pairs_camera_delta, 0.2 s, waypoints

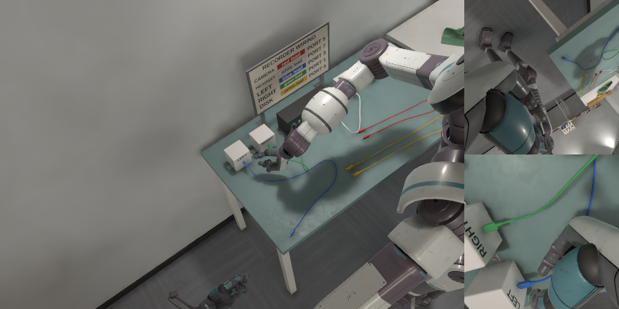R 121 25 1825, -83 4 55, 44 65 62, 11, tips 22 35 153, 23 80 155, 8 54 93. L 32 411 1396, 69 -71 -16, -50 -30 -82, 11, tips 21 -36 153, 23 -80 155, 9 -54 93. Base. Camera 1560, -19 -59 -79

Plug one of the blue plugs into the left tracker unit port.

R: position x=-3 y=+10 z=+18 rotation rx=-1.1 ry=-0.8 rz=+0.7 thumb thumb_x=+0 thumb_y=-1 thumb_z=+0 index index_x=+0 index_y=+0 index_z=+0 middle middle_x=+0 middle_y=+0 middle_z=+0 | L: position x=+0 y=+0 z=+0 grip=-1 thumb thumb_x=+0 thumb_y=-1 thumb_z=+0 middle middle_x=+0 middle_y=+0 middle_z=+0 | base forward=+0 left=+0 turn_left=+0.0
